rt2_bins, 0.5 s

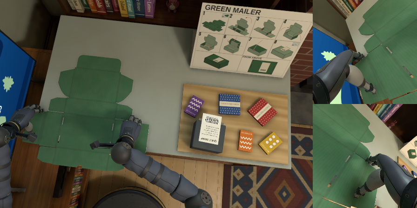R 540 9 179, -9 0 -100, 100 0 -9, 96, tips 15 -12 123, 21 106 124, 4 107 125, -13 107 122, -28 104 102. L 541 400 180, -9 0 -100, -100 1 9, 96, tips 15 12 123, 21 -106 124, 5 -107 125, -13 -107 122, -28 -104 102. Base. Camera 431 -125 1214, 24 3 -97, 12 -99 0

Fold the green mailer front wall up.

0 134 121 156 128 128 128 0 128 128 128 128 128 128 127 129 127 128 128 128 128 128 128 134 133 155 128 128 128 0 128 128 128 128 128 128 128 126 128 128 128 128 128 128 128 128 128 128
